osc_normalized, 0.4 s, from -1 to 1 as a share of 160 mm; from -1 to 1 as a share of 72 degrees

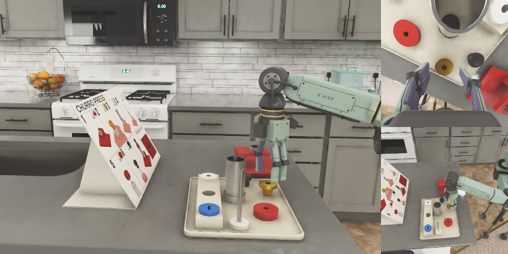R 631 314 76, 0 0 -100, 64 -77 0, 67. Base. Camera 643 1209 400, 22 -95 -23, -97 -23 1

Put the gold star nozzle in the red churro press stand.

[0.000, 0.000, -0.094, -0.005, -0.004, 0.000, -0.12, 0.000, 0.000, 0.000]
